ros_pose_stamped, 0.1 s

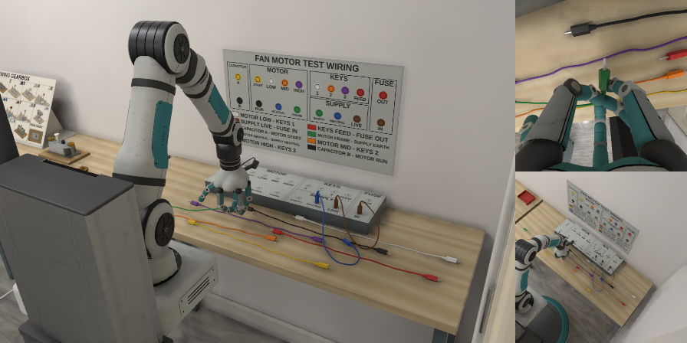R 496 74 55, 0 0 -100, -93 -37 -1, 0, tips 0 -5 133, 19 -6 150, 5 4 134, -5 5 133, -109 -36 131. Base. Camera -489 -626 814, 75 47 -46, 50 -86 -5
pose: {position: {x: 0.4961, y: 0.0745, z: 0.0554}, orientation: {x: -0.826, y: 0.563, z: 0.000, w: 0.003}}
gripper: {position: 0.0000}
thumb: {thumb_x: 0.0000, thumb_y: -0.0050, thumb_z: 0.1329}
index: {index_x: 0.0186, index_y: -0.0057, index_z: 0.1499}
middle: {middle_x: 0.0054, middle_y: 0.0041, middle_z: 0.1342}
ring: {ring_x: -0.0052, ring_y: 0.0047, ring_z: 0.1334}
little: {little_x: -0.1094, little_y: -0.0360, little_z: 0.1307}
base: {forward: 0.0000, left: 0.0000, turn_left: 0.000}

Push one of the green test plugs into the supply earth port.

gripper: {position: 0.0071}
thumb: {thumb_x: 0.0000, thumb_y: 0.0121, thumb_z: 0.1165}
index: {index_x: 0.0066, index_y: -0.0037, index_z: 0.1459}
middle: {middle_x: -0.0070, middle_y: -0.0101, middle_z: 0.1184}
ring: {ring_x: 0.0069, ring_y: -0.0089, ring_z: 0.1176}
little: {little_x: -0.1111, little_y: -0.0362, little_z: 0.1290}
